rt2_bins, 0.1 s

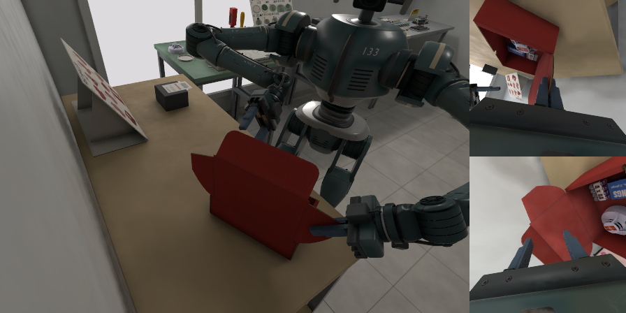R 470 -100 221, 95 11 -30, -32 38 -87, 60. L 582 149 160, 15 -75 -64, 97 23 -5, 2. Base. Camera 958 152 620, -65 -39 -66, -57 82 8

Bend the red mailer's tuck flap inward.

0 130 115 128 145 148 133 115 128 128 128 128 128 128 255 128 128 128
